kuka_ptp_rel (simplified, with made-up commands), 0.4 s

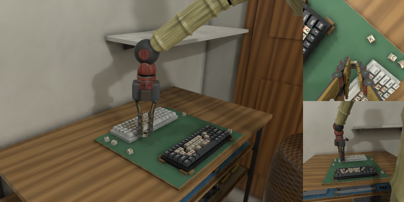R joints -42 20 28 81 0 51 -101, 492 418 72, 0 0 -100, 61 79 0, 14. Torso joints 95. Camera -173 912 512, 73 -57 -37, -61 -79 2

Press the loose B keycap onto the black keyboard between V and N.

PTP_REL {A1 -0.25, A2 -7.06, A3 2.52, A4 8.01, A5 -0.18, A6 -3.24, A7 35.87}
GRIP(10.3)
